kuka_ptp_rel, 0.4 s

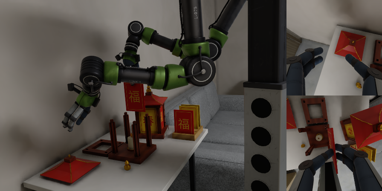R joints -43 25 91 26 -99 117, 467 169 1141, 15 -13 -98, 36 -92 18, 0, tips 0 -8 145, 12 7 147, -12 7 147. L joints 60 -10 112 45 -90 54, 372 523 1047, 43 39 -82, 56 -82 -10, 51, tips 0 35 146, 12 -34 146, -12 -34 147. Torso joints 841. Base. Camera -460 856 1299, 77 -61 -19, -64 -77 -8

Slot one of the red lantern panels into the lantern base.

R: PTP_REL {A1 -0.07, A2 -0.53, A3 -0.83, A4 -0.10, A5 1.25, A6 -0.54}
R: SET_thumb({thumb_x 0.0, thumb_y -1.1, thumb_z 1.0})
R: SET_index({index_x 0.0, index_y -0.9, index_z -0.7})
R: SET_middle({middle_x 0.0, middle_y -0.3, middle_z -1.1})
L: GRIP(51.9)
